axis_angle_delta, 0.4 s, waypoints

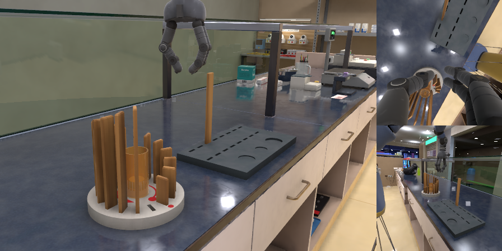R 680 46 318, -5 0 -100, -97 -23 5, 21, tips 0 -22 176, 15 21 178, -15 21 178. Base. Camera 222 863 423, 46 -84 -28, -87 -48 2

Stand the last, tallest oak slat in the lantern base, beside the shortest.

position: 2.2 -15.2 0.4; rotation: -0.05 -0.02 -1.00 13.6; gripper: 2.1; thumb: 0.0 0.0 0.0; index: 0.0 0.0 0.0; middle: 0.0 0.0 0.0
base: 0.0 0.0 0.0
